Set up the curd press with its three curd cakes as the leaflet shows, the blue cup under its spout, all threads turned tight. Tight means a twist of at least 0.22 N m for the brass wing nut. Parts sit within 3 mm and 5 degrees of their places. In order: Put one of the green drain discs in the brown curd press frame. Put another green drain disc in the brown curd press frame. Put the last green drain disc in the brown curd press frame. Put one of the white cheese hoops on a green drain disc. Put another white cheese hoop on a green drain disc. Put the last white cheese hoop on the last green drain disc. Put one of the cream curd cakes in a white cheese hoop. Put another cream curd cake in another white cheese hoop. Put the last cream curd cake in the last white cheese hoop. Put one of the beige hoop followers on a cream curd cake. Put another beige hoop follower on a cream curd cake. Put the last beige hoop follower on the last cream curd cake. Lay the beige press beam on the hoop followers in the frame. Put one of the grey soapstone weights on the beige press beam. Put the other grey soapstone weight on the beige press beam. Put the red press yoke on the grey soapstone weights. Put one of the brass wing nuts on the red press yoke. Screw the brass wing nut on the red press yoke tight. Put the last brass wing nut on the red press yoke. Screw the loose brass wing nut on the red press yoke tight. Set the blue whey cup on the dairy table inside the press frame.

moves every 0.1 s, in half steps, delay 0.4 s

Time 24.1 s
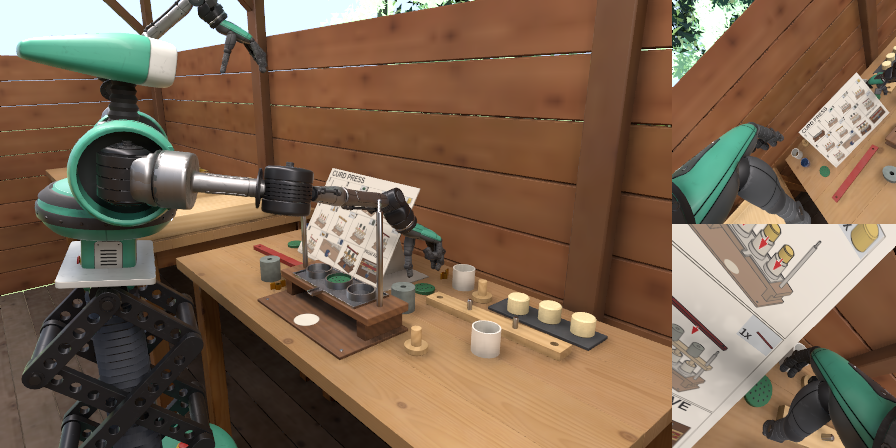C516 R553620551507599490586499551070t515504625i524589626m506589625r490540566l479539560e476551481 L432491626501600499407500463096t515512623i521394624m504394625r487393622l472396602e341492626

R510538523
R508554524
R505556514
R502548506
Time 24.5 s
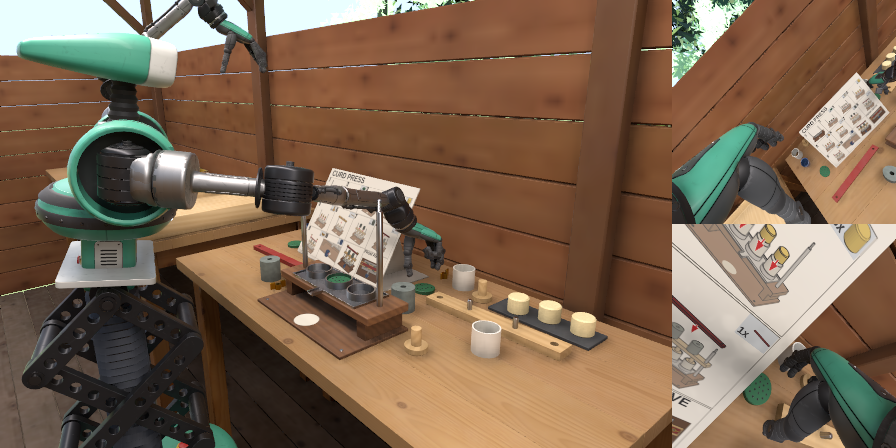C516 R553619551507599490586499551070t515504625i524589626m506589625r490540566l479539560e476551480 L432491626501600499407500463096t515512623i521394624m504394625r487393622l472396602e341492626

R500534500
R500518500
R500506500
hold
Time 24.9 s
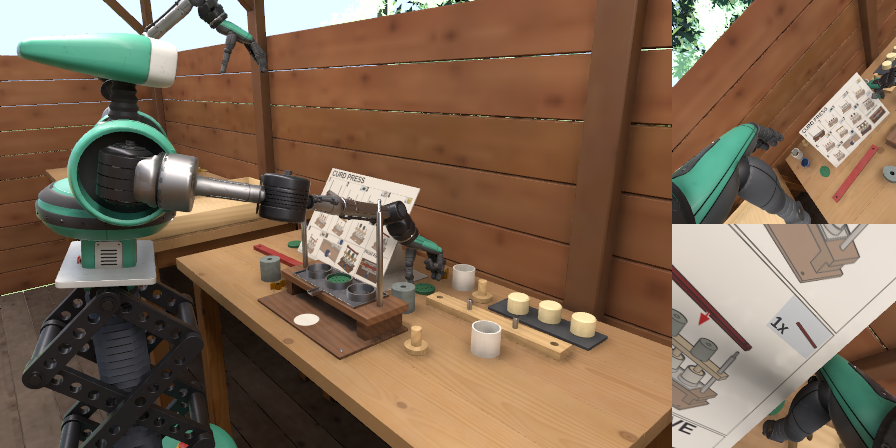C516 R554630555506599490586500551070t515504625i524589626m506589625r490540566l479539560e473557489 L432491626501600499407500463096t515512623i521394624m504394625r487393622l472396602e341492626

hold
hold
R500478500
R500456498
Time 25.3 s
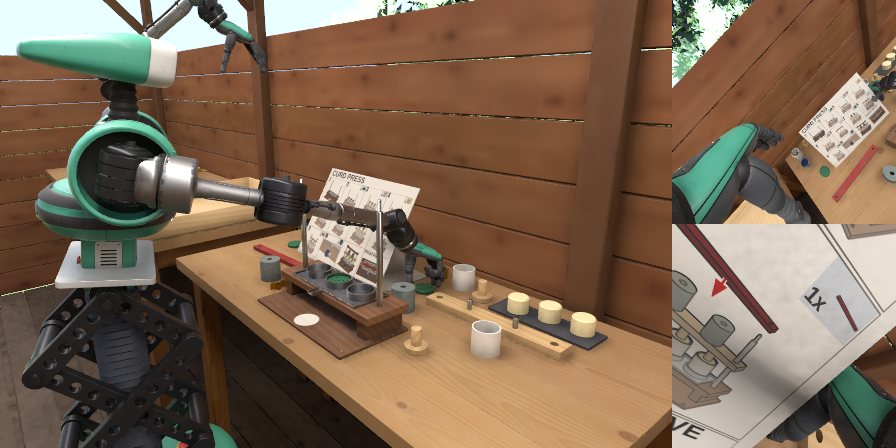C516 R554634555506599490586500551070t515504625i524589626m506589625r490540566l479539560e471560492 L432491626501600499407500463096t515512623i521394624m504394625r487393622l472396602e341492626

R498440494
R495440488
R493452482
R491468479
R493486484
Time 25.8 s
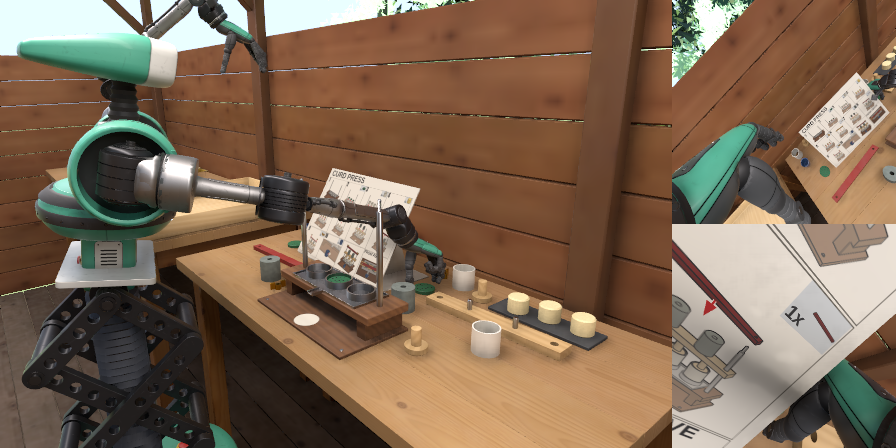C516 R555630555506599490586499551070t515504625i524589626m506589625r490540566l479539560e473557490 L432491626501600499407500463096t515512623i521394624m504394625r487393622l472396602e341492626

R497494492
hold
hold
hold
